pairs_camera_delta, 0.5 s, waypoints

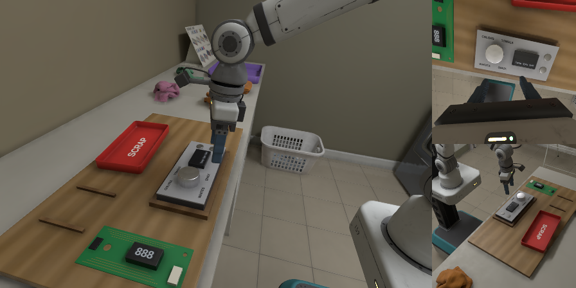R 0 9 512, -14 85 51, -5 -52 85, 68. Camera 1258, 7 -85 -52

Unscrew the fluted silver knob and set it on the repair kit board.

position x=-59 y=+34 z=-11 rotation rx=-0.1 ry=+2.6 rz=-3.2
